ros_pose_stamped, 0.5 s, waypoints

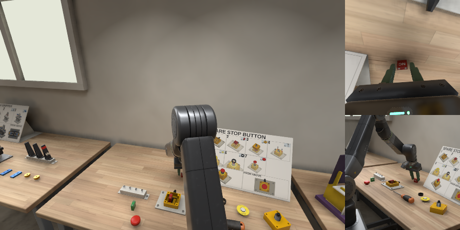R 602 298 31, 29 15 -95, -46 89 0, 40. Base. Camera -84 42 639, 85 40 -34, 43 -90 0
pose: {position: {x: 0.6021, y: 0.2982, z: 0.0307}, orientation: {x: -0.231, y: 0.959, z: 0.040, w: 0.160}}
gripper: {position: 0.0399}
base: {forward: 0.0000, left: 0.0000, turn_left: 0.000}

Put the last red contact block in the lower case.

pose: {position: {x: 0.6024, y: 0.2981, z: 0.0309}, orientation: {x: -0.231, y: 0.959, z: 0.040, w: 0.160}}
gripper: {position: 0.0000}
